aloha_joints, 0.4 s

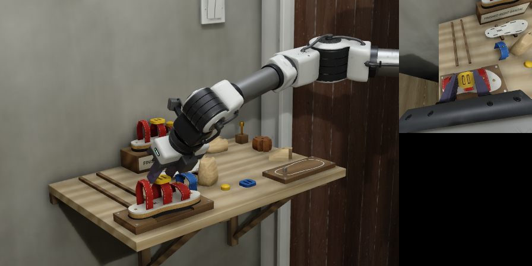R joints -40 94 -101 71 -125 88 102, 551 637 933, 66 15 -73, 21 -98 0, 35. Torso joints 650. Base. Camera -479 1044 1328, 87 -42 -27, -44 -90 -3
[-0.701, 1.644, -1.767, 1.238, -2.175, 1.543, 1.779, 0.32, 0.650, 0.000, 0.000, 0.000]

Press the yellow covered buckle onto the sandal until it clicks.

[-0.700, 1.647, -1.764, 1.239, -2.174, 1.545, 1.778, 0.00, 0.650, 0.000, 0.000, 0.000]
